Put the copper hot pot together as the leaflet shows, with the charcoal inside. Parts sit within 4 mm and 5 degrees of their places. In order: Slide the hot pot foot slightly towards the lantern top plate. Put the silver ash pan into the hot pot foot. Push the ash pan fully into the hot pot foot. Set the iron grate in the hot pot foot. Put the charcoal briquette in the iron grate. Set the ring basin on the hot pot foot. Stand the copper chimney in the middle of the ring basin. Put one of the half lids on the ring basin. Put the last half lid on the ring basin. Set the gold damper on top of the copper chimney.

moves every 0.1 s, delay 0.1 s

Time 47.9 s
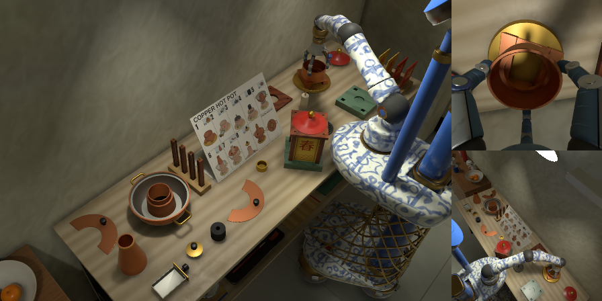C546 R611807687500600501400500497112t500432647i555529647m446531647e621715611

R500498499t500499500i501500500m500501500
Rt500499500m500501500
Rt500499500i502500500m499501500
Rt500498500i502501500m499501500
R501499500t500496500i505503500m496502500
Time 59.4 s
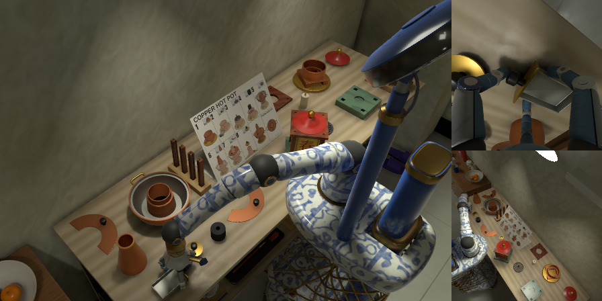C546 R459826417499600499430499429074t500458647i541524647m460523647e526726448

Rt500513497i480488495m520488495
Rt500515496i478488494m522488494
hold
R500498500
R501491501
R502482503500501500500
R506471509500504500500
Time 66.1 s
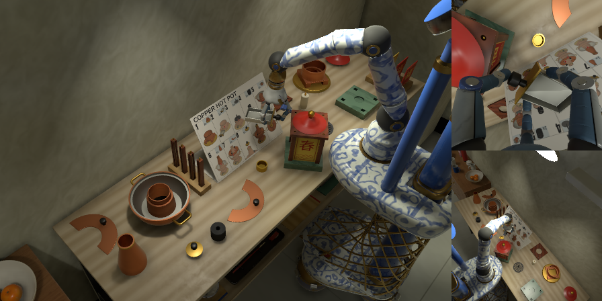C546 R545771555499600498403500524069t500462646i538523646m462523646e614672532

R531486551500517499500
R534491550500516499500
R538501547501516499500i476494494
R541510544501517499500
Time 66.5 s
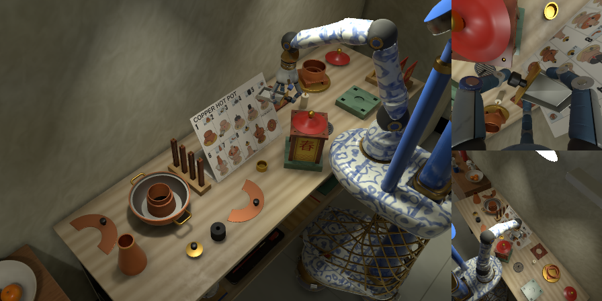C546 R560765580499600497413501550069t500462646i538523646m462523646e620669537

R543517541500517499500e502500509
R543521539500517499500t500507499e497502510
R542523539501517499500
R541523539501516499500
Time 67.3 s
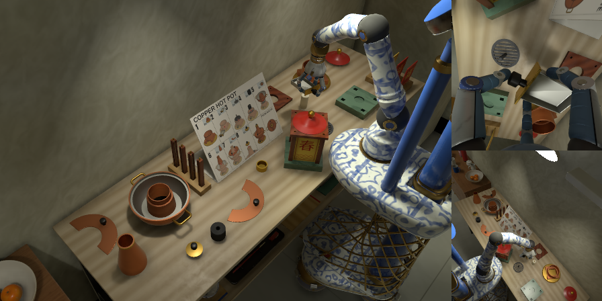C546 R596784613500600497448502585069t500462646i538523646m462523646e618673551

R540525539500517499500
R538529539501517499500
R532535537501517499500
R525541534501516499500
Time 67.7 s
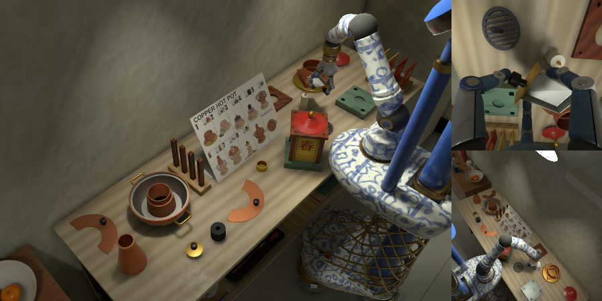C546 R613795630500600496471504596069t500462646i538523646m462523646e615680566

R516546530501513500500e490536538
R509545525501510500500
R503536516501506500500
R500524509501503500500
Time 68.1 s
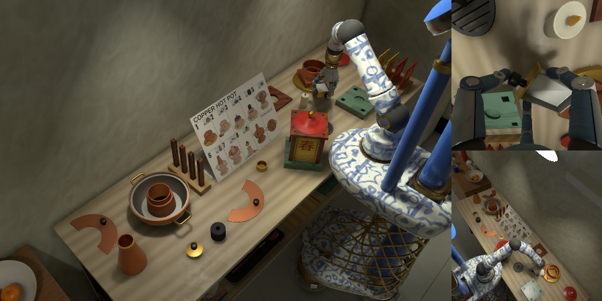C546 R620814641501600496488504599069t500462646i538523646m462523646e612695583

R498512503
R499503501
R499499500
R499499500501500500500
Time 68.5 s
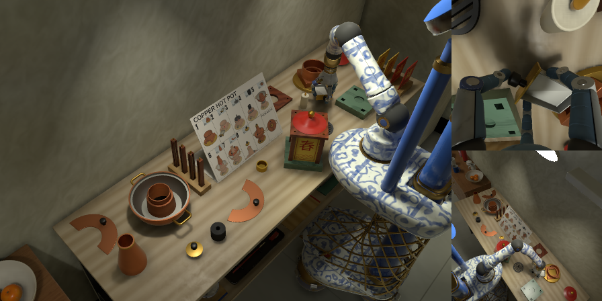C546 R620819643501600496490504599069t500462646i538523646m462523646e611700587

hold
hold
R499502501501501500500
R499505502
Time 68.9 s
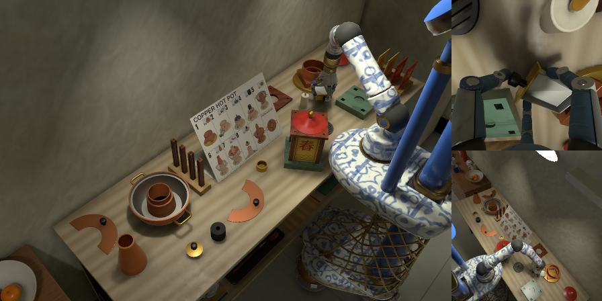C546 R619819643501600497490503599069t500462646i538523646m462523646e611700586

R498505504
R498502506
R497500505
R496499504
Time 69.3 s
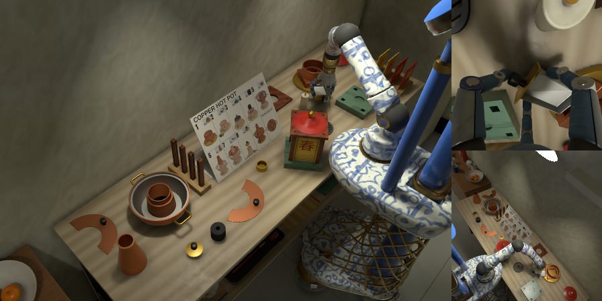C546 R619821645501600498491502600069t500462646i538523646m462523646e610702588

R497499501501498500500
R499499500501495500500m525494494
R501499500501493501500i476493494
R504500502501492501500i475491493
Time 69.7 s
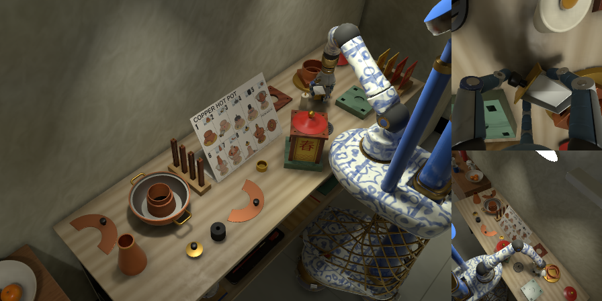C546 R618821646501600499487501599069t500462646i537525646m461522646e610702588

R505500505502492500500i474490492m526496493
R505500508502493500500i476490493
R504500512501494500500i477491494
R502500516501496500500i478491494
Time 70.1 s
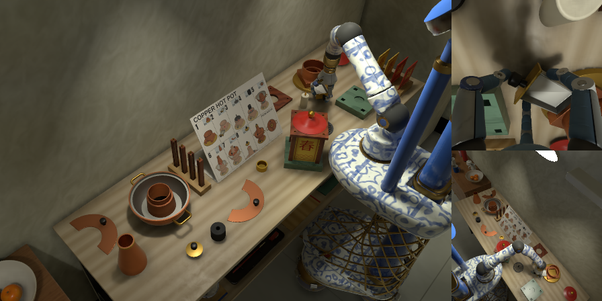C546 R620821648500600501477499597069t500462646i537525646m461522646e612702589

R499500519m526495494
R497500520501499501500i477492494
R496500520501499501500
R496500519
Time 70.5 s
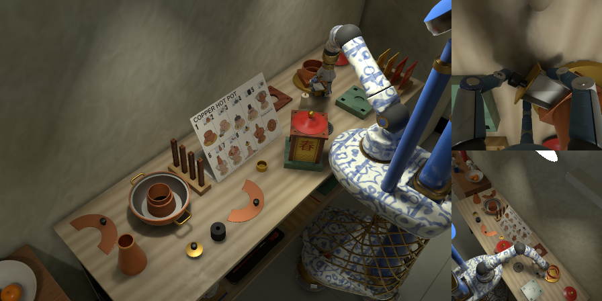C546 R619821656500600501474499597069t500462646i538524646m462523646e614706592

R496500514502500500500
R497500510
hold
R500499502
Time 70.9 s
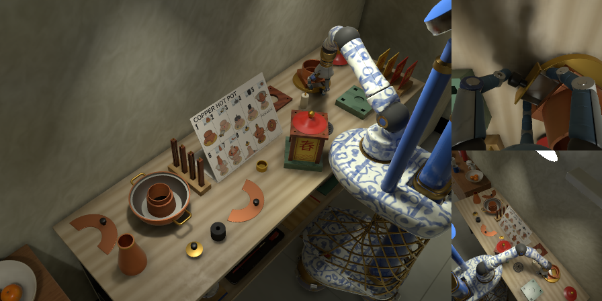C546 R618822662500600503474497596069t500462646i538524646m462523646e614710595

Ri476493494
hold
Rt500505499i483493496m518493496
Rt500502499i494498499m507499499
Rt500499500i501500500m500501500
Rt500499500i501501500m499501500
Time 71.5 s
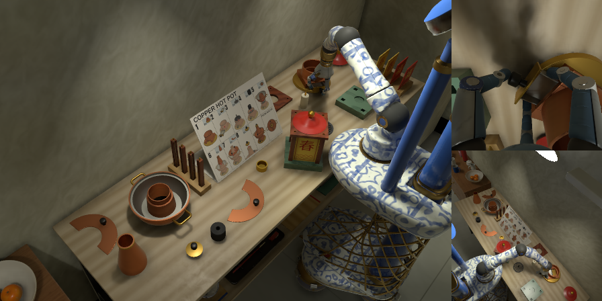C546 R618822662500600503474497596070t500461646i539524646m461523646e614710595

R500497500t500498500i501501500m499501500
R500488499t500497500i501501500m498501500
R502479497t500493500i504503500m495503500
R509482488501500501500t500491500i505502500m495503500
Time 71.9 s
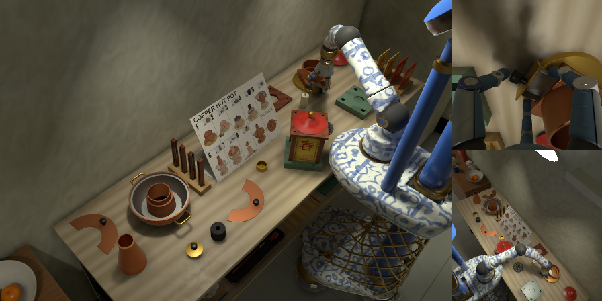C546 R618818662500600503474497596075t500459646i541525646m459524646e614708594

R515491479502501501500i503501500m497501500
R518501475503501501500i500499500m501499500
R515509479
R508514492501500500500
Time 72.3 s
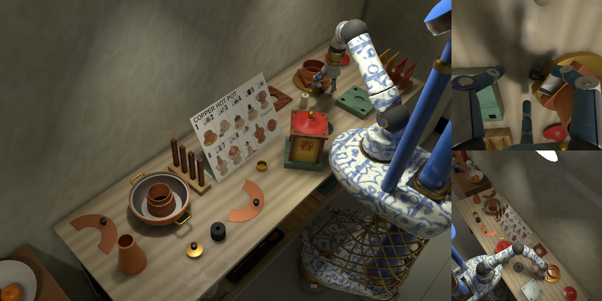C546 R623815655498600506475494597086t500451646i544527646m455526646e617699589

R501516506i500499500e497512508
R497510514
R496504516
R496500517
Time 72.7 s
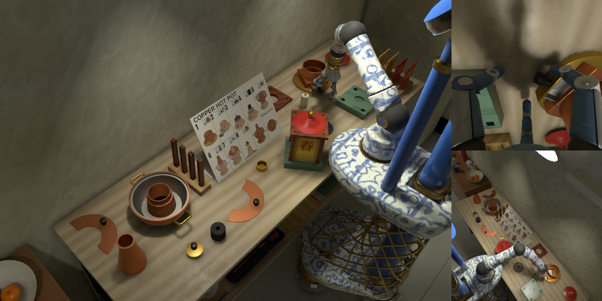C546 R624821656498600507475493596084t500450646i544525646m457525647e617702592

R495500517
R496500515
R497500511
R498500508
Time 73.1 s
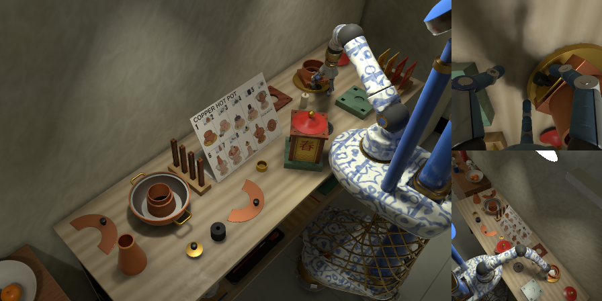C546 R623821662498600507475493596084t500450646i544524646m457525647e617707595

R499499505i499501500
Ri499502501
R500500501
Ri500504500
Ri500505500
R500499500t500503500i496502500m502498500
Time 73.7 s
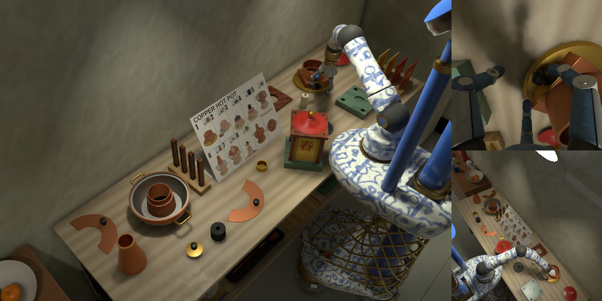C546 R622821664498600507474493596083t500450646i543522647m457525647e617708596

R501493495t500508500i492498500m507495500
R503485489500501500500t500512500i489496500m510494500
R502475479500503500500t500512500i490494500m510494500
R500467470500506500500t500512500i489494500m510494500
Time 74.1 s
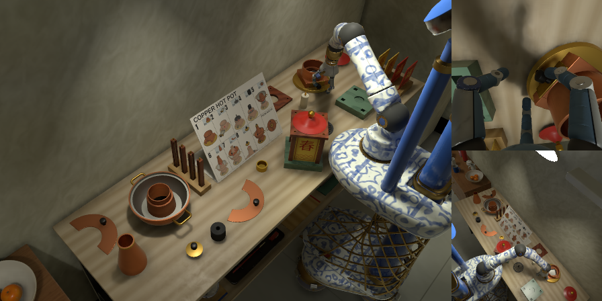C546 R623817661498600507475492597065t500460646i535520647m464521647e617705594

R495471459500513499500t500511500i489494500m511494500
R491479449500519499500t500504500i497498500m505498500
R487486443500522499500t500504499i494496498m506497498e483473455
R487489442500523499500t500502500i498498500m502499500e483477453
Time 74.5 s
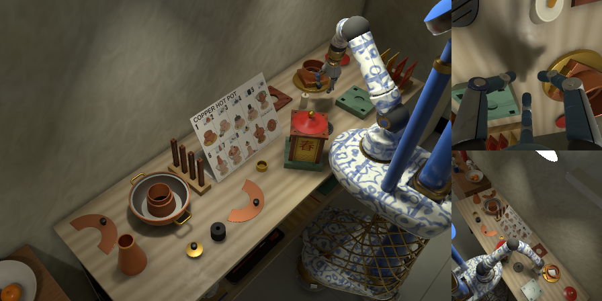C546 R620806643500600509496491599044t500471646i526515647m474515647e614690579

R487490442500523499500t500501500i497498499m502498499
R487490442501523499500t500506498i491495497m509495497
R487491442501523499500t500502500i499500500m502499500
R487492443501523499500t500504499i495497498m504498499
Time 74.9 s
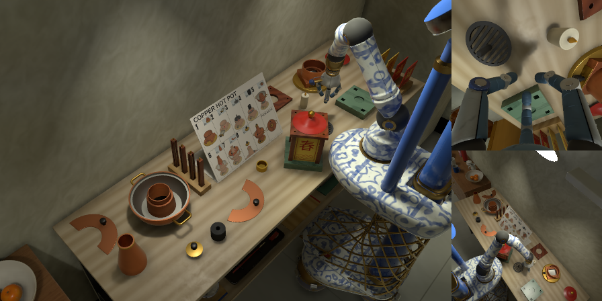C546 R615801619504599511528488595031t500475645i519511645m480512644e609680559

R488499449501521499500t500498502i503502502m497501502
R491506458501518499500t500502500i497498500m503498500
R495513474501512500500t500507497i491495496m510494496
R499514488500506500500t500499500i503502501m499501501
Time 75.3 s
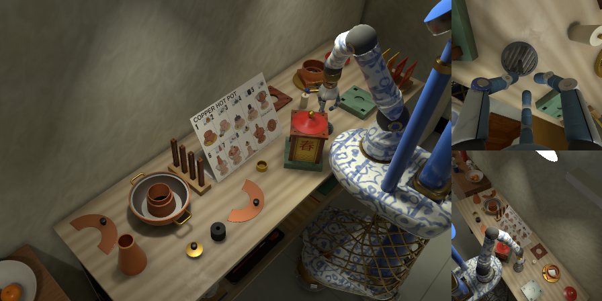C546 R610802599508599512554486583029t500476646i518511645m481511645e607676541

R501510497
Rm493504503
hold
hold
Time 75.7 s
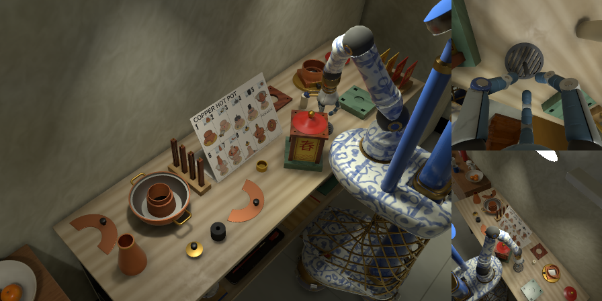C546 R610805598508599512556486581034t500475646i522513646m479512646e605678542

R500507501t500502500i498499500m502499500
R500515502t500504500i496497500m504498500
R501519503
R501519503t500504501i496497500m504498500
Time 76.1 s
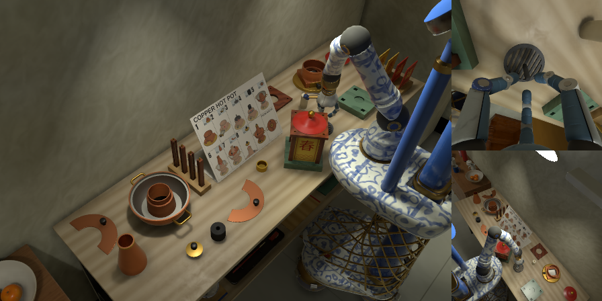C546 R610808598508599512556486581031t500476646i521512647m480512647e603679544

R502516502t500504501i495498500m504497500
R501512501t500504500i495498500m504497500
R501507500t500506500i495498500m504497500
Rt500506500i495497500m505498500
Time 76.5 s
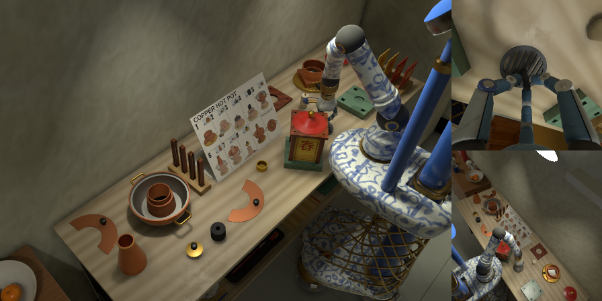C546 R611816599508599511556486582019t500482647i515509647m485508647e602682551

Rt500505500i495497500m505498500
Rt500506500i495497500m505498500
Rt500502500i497498500m505497500
Rt500506496i492495495m508495495
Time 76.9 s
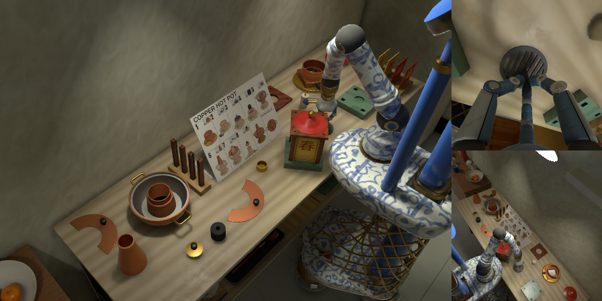C546 R611816599508599511556486582009t500488648i511507648m489507648e602683552

Rt500516490i480488485m520488485
Rt500525484i470482474m529483474
R500498500t500526482i469482472m531482472
R500490501t500526483i469483473m530483473
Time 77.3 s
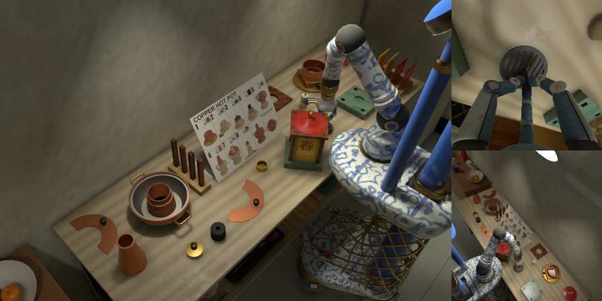C546 R611816599508599511556486582005t500489646i509505646m491505646e602683552

R500480503501499500500t500525483
R501467509501496500500t500525484m530482474e508488477
R503457517500493500500
R505454528500490500500
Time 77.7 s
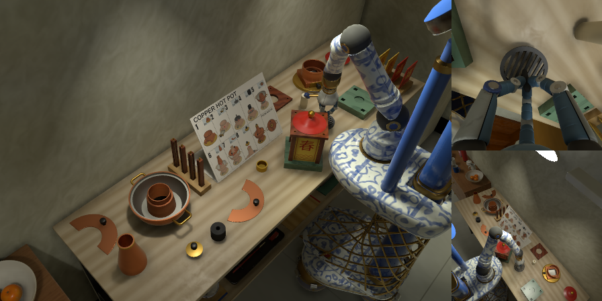C546 R611806601507599513553486584005t500489646i509505646m491506646e604679546

R506455538501487500500
R505460545502485500500
R503465549502485499500
R501474553502485499500
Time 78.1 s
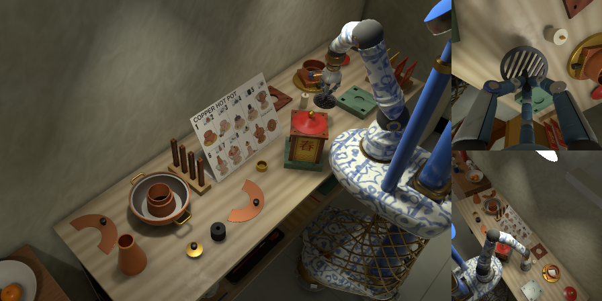C546 R613789615504599514539485591005t500489646i509505646m491506646e612674545

R499482557502485500500
R498490559503486500500
R498494560503486500500
R497496560503485500500
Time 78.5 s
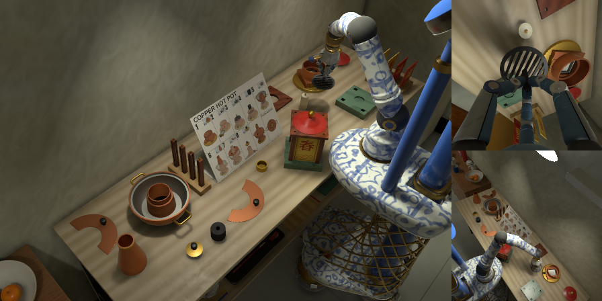C546 R613781642502598518516482597005t500489646i509505646m491506646e612678558

R497496560503485500500
R498496560504485500500e501528540
R498497559504485500500e504531541
R497502555504486500500
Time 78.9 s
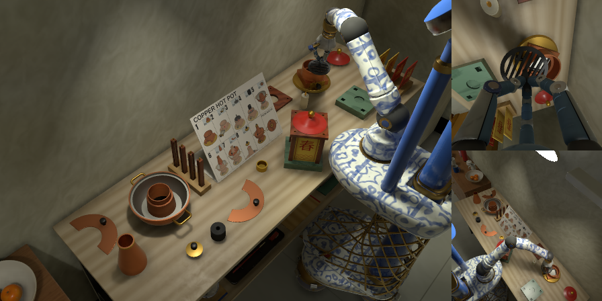C546 R612779667499598520494480598005t500489646i509505646m491506646e612689576

R498507548504488500500
R498512532503492500500
R498514518502496500500
R498509507
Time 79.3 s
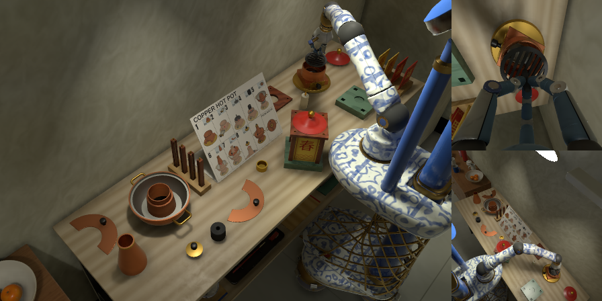C546 R612783685496597523479477595005t500489646i509505646m491506646e615702590

hold
hold
hold
R501504500499503501500
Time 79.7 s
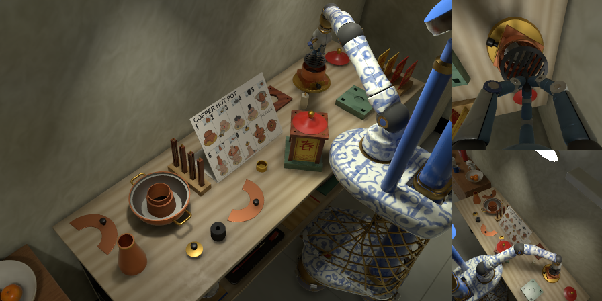C546 R611785686496597523479476595005t500489646i509505646m491506646e615704592

R502508501497505502500
R502509501
R500509501499501501500
R500507500
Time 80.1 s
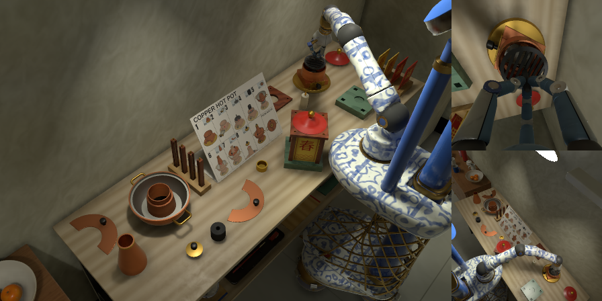C546 R612788686495598521484479596005t500489646i509505646m491506646e616706594

R500505500
R500503500
R500502499
R500502499
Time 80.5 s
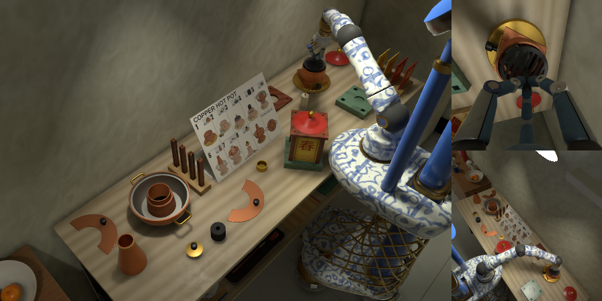C546 R612790686495598521484479596005t500489646i509505646m491506646e616707595

R501502498
R501502497
R501502497
R500503498
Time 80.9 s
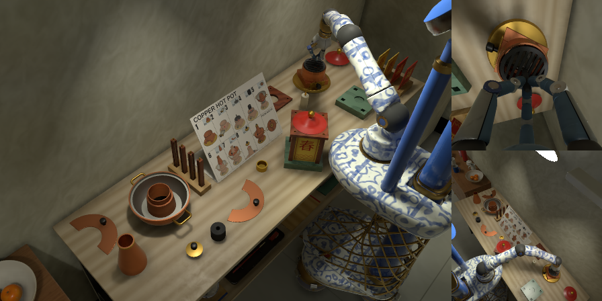C546 R612792685495598521484479596005t500489646i509505646m491506646e616707594

R500504499
R500504501498500499500
R500504502496500499500
R499506505494500499500
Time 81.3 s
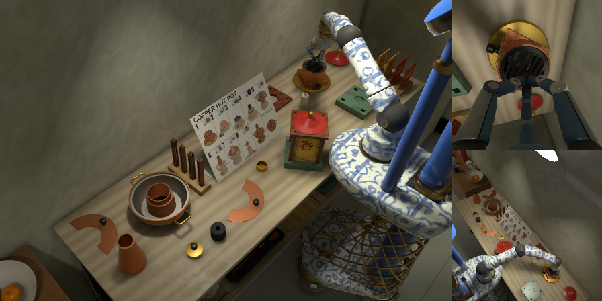C546 R612794685496598519484481597005t500489646i509505646m491506646e615708595

R499508506492500499500
R499513504494500499500
R500516502
R500515500
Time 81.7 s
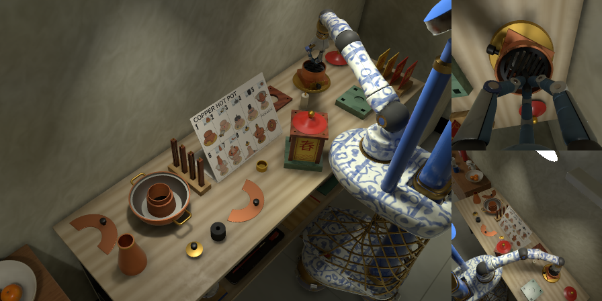C546 R612797687497599510483489598005t500489646i509505646m491506646e618717601

R500511500
R500506500
hold
hold
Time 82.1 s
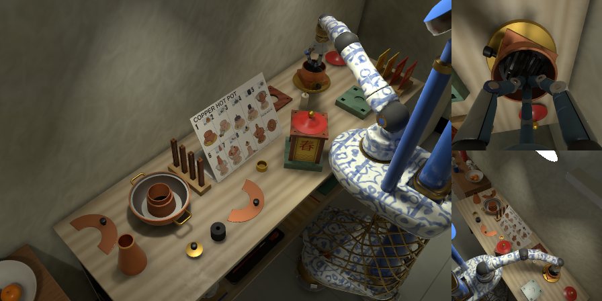C546 R612803687497599510483489598005t500489646i509505646m491506646e618720602

Rt500519489i476486481m524485481
Rt500507497i491495495m509494495
Rt500499500i501500500m499500500
R501499500t500499500i501501500m499501500
R501498500t500499499m499501499
R500496499t500498499i501501499m499501499
R500488498t500495500i505503500m495503500
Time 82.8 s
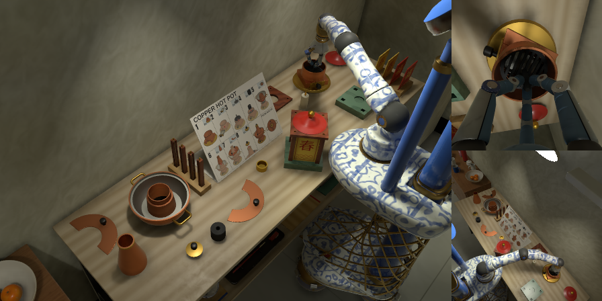C546 R612802687497599510483489598011t500487646i511507647m489507646e618720602

R499479494t500488500i511506499m489506500
R493471482499499500500t500484501i514508500m485508500
R486466469499497500500t500482500i516509500m484509500
R479472456499496501500t500482501i516509501m484509501e482457463
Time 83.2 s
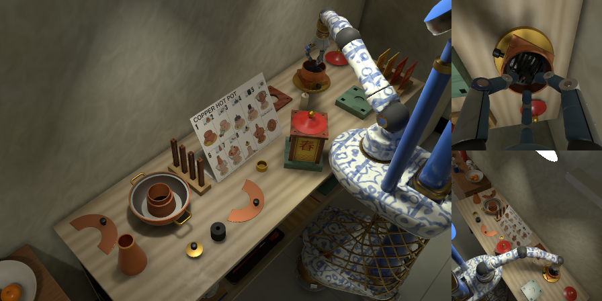C546 R610793682497599510482490598037t500472646i522513646m477514646e617713598

R475480448498495501500t500485500i514508500m486508500
R473485444498494500500m491505500
R472486444498494500500i505503500
R472485443498494501500
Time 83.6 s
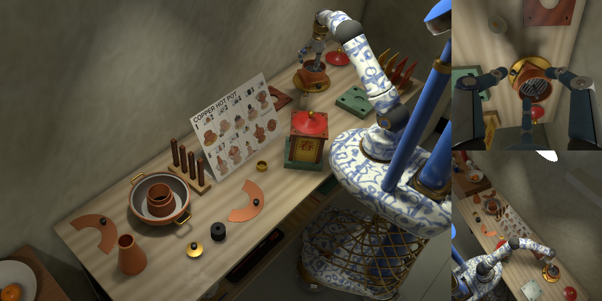C546 R599784660495599509475490596072t500455647i538522646m462522646e610695581

R472485443498494501500
R472486443498494501500
R472486444498494500500
R472485444498494500500e506481461
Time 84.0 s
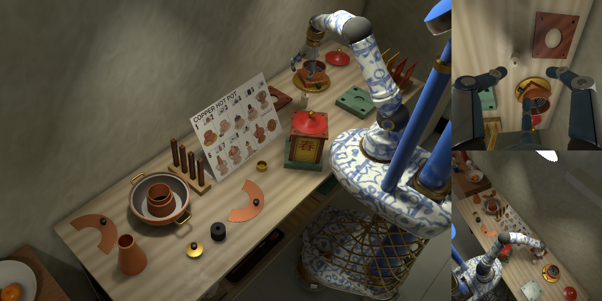C546 R587778637492599507467491594074t500455646i539522647m461523646e610682563

R473485444497495501500e508483464
R472486443497494501500
R472486444498494501500
R472486443498494501500
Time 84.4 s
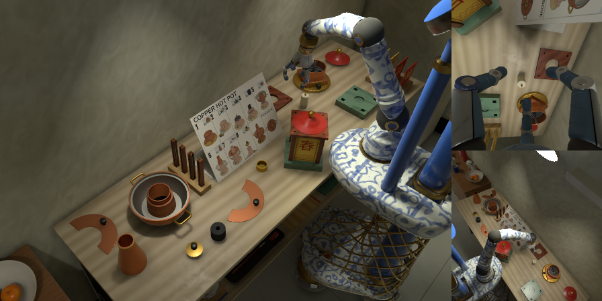C546 R576772613491599504459492591074t500455646i539523647m461523646e614674548

R473486443498494501500
R472487444498494501500
R472490444499495501500
R472497444499495501500
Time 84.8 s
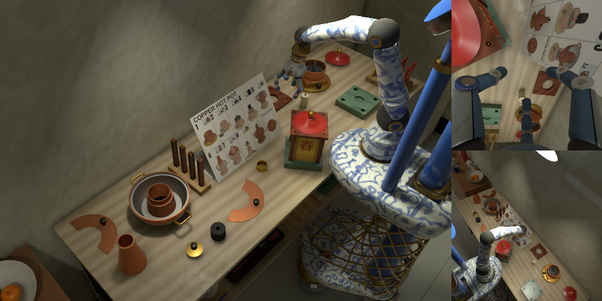C546 R563766590489599502452493587074t500455646i539523647m461523646e621669537

R473504444498494502500
R473511445498494502500
R473514446499494501500
R473516445499494501500e486505484
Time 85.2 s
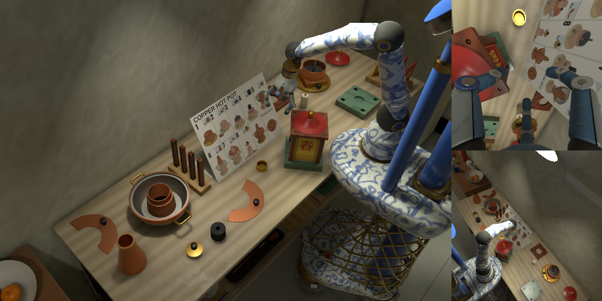C546 R551769566487599500445493583074t500455646i539523647m461523646e623668531

R473517445498494502500e484506483
R473516445498494502500
R473516445499495502500
R473516446499495502500
